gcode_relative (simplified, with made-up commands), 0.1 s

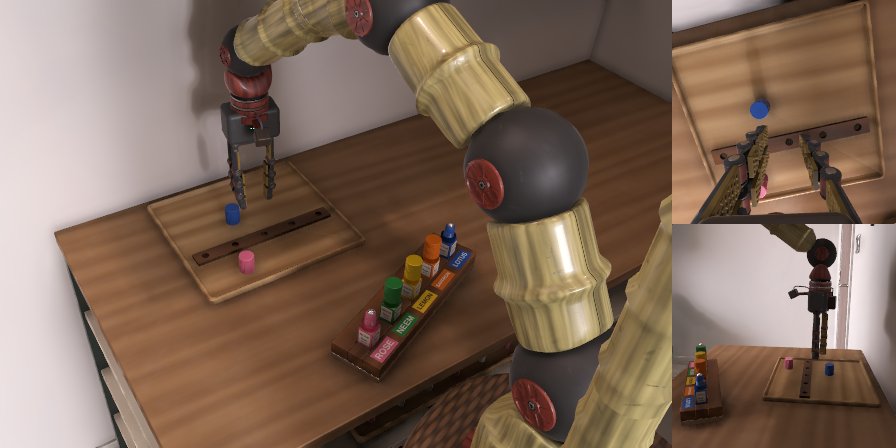R 699 -202 96, -1 0 -100, -48 -88 0, 39. Base. Camera -36 504 878, 47 -61 -65, -77 -63 4

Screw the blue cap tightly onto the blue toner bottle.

G91 G1 X14.7 Y3.2 Z-5.1 A-0.4 B-0.2 C9.5 S39.1
